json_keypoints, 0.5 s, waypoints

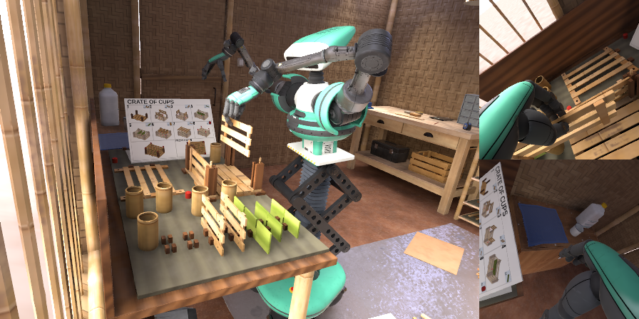R 387 -420 380, 0 1 -100, 82 -57 -1, 96, tips 15 -12 123, 21 106 124, 4 106 125, -13 107 122, -28 104 102. L 450 135 279, 6 -13 -99, -99 -11 -5, 1, tips 16 -40 124, 21 -56 123, 4 -57 126, -10 -40 66, -21 -39 59. Base. Camera 793 1184 512, -32 -89 -32, -95 31 8
{"right": {"points": [387.2, -421.1, 500.4, 339.2, -387.4, 380.7, 434.7, -453.2, 380.1], "thumb": [15.0, -12.0, 123.1], "index": [21.1, 105.6, 124.2], "middle": [4.0, 106.3, 125.3], "ring": [-12.5, 106.7, 121.6], "little": [-28.1, 104.4, 102.2]}, "left": {"points": [443.0, 151.1, 397.9, 439.7, 134.1, 278.7, 460.7, 136.4, 279.7], "thumb": [15.7, -40.4, 124.4], "index": [21.4, -56.3, 123.3], "middle": [4.2, -56.7, 126.3], "ring": [-10.1, -39.8, 66.2], "little": [-21.1, -38.8, 59.4]}, "base": [0.0, 0.0, 0.000]}

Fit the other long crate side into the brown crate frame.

{"right": {"points": [387.3, -421.3, 500.3, 339.4, -387.6, 380.6, 434.9, -453.4, 380.0], "thumb": [14.9, -12.0, 123.1]}, "left": {"points": [366.5, 33.8, 383.4, 362.2, 19.7, 263.9, 382.0, 21.8, 264.6], "thumb": [16.5, -55.9, 118.7], "index": [21.0, -48.1, 120.2], "middle": [4.5, -50.0, 123.3], "ring": [-10.2, -39.9, 66.5], "little": [-20.7, -38.8, 59.5]}, "base": [0.0, 0.1, 0.000]}
